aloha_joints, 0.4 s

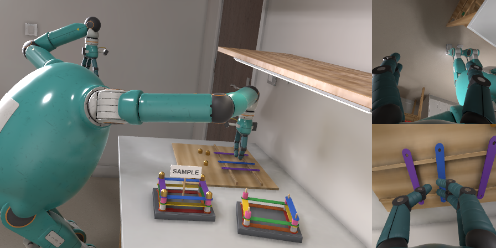R joints 111 71 -74 79 97 -91 -23, 603 -298 60, 0 0 -100, 54 84 0, 8, tips 0 -13 146, 12 12 146, -12 12 147. L joints 138 128 -68 130 -52 115 -48, 265 390 236, 0 -1 -100, 0 -100 1, 126, tips 0 75 145, 12 -74 147, -12 -74 147. Torso joints 353. Base. Camera -450 -1351 537, 58 78 -25, 82 -57 11
[2.408, 2.226, -1.184, 2.275, -0.906, 2.012, -0.845, 1.00, 0.000, 0.075, 0.145, 0.012, -0.074, 0.147, -0.012, -0.074, 0.147, 1.940, 1.234, -1.298, 1.382, 1.692, -1.584, -0.405, 0.07, 0.000, -0.013, 0.146, 0.012, 0.012, 0.146, -0.012, 0.012, 0.147, 0.353, 0.000, 0.000, 0.000]

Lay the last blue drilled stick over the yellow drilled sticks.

[2.408, 2.226, -1.184, 2.275, -0.906, 2.011, -0.846, 1.00, 0.000, 0.075, 0.145, 0.012, -0.074, 0.147, -0.012, -0.074, 0.147, 1.949, 1.176, -1.295, 1.351, 1.674, -1.587, -0.461, 0.07, 0.000, -0.014, 0.146, 0.012, 0.012, 0.146, -0.012, 0.012, 0.147, 0.353, 0.000, 0.000, 0.000]
